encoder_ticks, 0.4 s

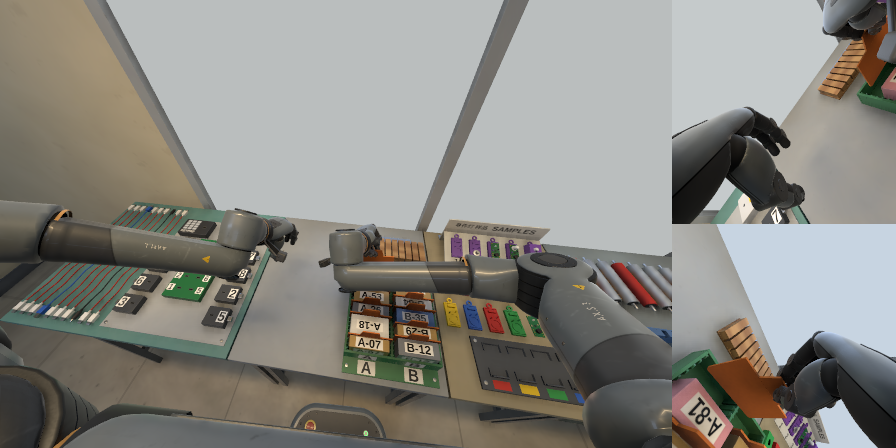R joints 58 34 -86 104 17 -99 74, 549 -74 185, 6 -54 -84, 100 5 4, 0, tips 17 40 123, 24 53 125, 6 53 124, -14 43 56. L joints 82 82 -114 131 23 -43 80, 511 193 221, 4 13 -99, -94 33 0, 51, tips 17 -13 124, 27 -80 125, 6 -80 125, -13 -40 66. Torso joints 788. Base. Camera 130 7 743, 68 6 -73, 9 -100 0
2712,2438,1075,3228,2243,922,2888,0,17,40,123,24,53,125,6,53,124,-14,43,56,2977,2980,753,3535,2307,1557,2960,51,17,-13,124,27,-80,125,6,-80,125,-13,-40,66,788,0,0,2048

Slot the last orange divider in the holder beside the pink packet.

2694,2400,1061,3200,2238,887,2924,0,22,74,104,22,32,115,6,38,115,-13,43,56,2975,2982,753,3535,2305,1558,2961,52,17,-12,124,27,-81,125,6,-80,124,-13,-40,66,788,0,0,2048
